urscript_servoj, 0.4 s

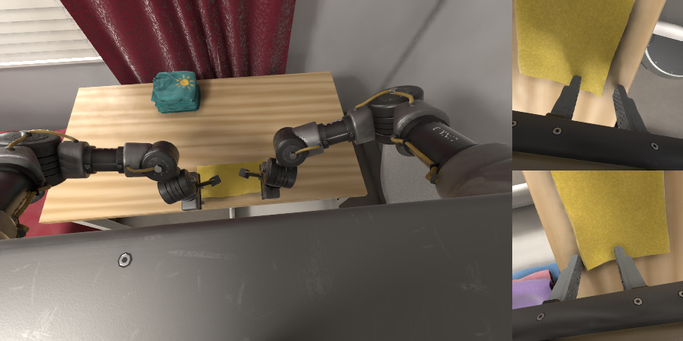R joints 58 15 -109 103 -54 -46 76, 374 -53 879, 20 17 -97, 98 -2 20, 44. L joints 54 28 -104 110 -62 -50 73, 361 164 878, 20 -5 -98, -98 -1 -20, 44. Torso joints 944. Base. Camera 110 -5 1616, 40 -4 -91, -9 -100 0
servoj([1.0193, 0.2615, -1.9029, 1.7913, -0.9467, -0.7958, 1.3306]) # right
rq_move(152) # right
servoj([0.9467, 0.4965, -1.8103, 1.9226, -1.0876, -0.8799, 1.2744]) # left
rq_move(154) # left
set_torso([0.944])
set_base([0.000, 0.000, 0.0000])

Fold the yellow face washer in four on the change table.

servoj([1.0268, 0.2660, -1.8896, 1.7870, -0.9642, -0.7415, 1.3318]) # right
servoj([0.9575, 0.4907, -1.7990, 1.9111, -1.1203, -0.8168, 1.2914]) # left
